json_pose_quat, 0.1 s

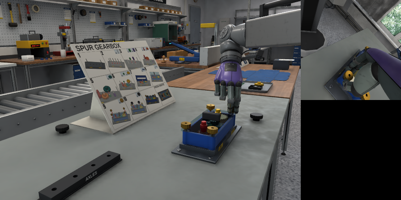R 716 -146 925, 0 0 -100, -56 83 0, 22, tips 15 29 122, 24 64 123, 7 67 123, -8 32 78, -18 32 70. Base. Camera 304 483 1137, 77 -59 -25, -62 -79 -2
{"arm": {"position": [0.716, -0.146, 0.925], "rotation": [0.000, 0.291, -0.957, 0.000], "gripper": 0.022, "thumb": [0.015, 0.029, 0.122], "index": [0.024, 0.064, 0.123], "middle": [0.007, 0.067, 0.123], "ring": [-0.008, 0.032, 0.078], "little": [-0.018, 0.032, 0.070]}, "base": [0.000, 0.000, 0.000]}

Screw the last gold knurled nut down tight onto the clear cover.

{"arm": {"position": [0.715, -0.146, 0.925], "rotation": [-0.001, 0.098, -0.995, 0.001], "gripper": 0.020, "thumb": [0.015, 0.030, 0.121], "index": [0.024, 0.061, 0.123], "middle": [0.006, 0.066, 0.123], "ring": [-0.009, 0.032, 0.078], "little": [-0.018, 0.032, 0.071]}}
